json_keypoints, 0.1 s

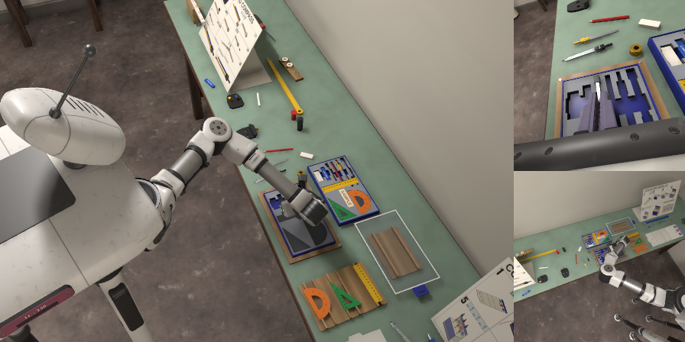R 734 10 814, 21 72 -66, 96 -29 -1, 5. Base. Camera 69 -724 2186, 37 51 -78, 80 -60 -1
{"arm": {"points": [708.9, -76.4, 893.8, 721.9, 13.2, 814.1, 746.0, 6.1, 814.0]}, "base": [0.0, 0.0, 0.000]}

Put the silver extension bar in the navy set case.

{"arm": {"points": [708.8, -76.2, 890.0, 721.4, 13.4, 810.2, 746.5, 5.9, 810.0]}}
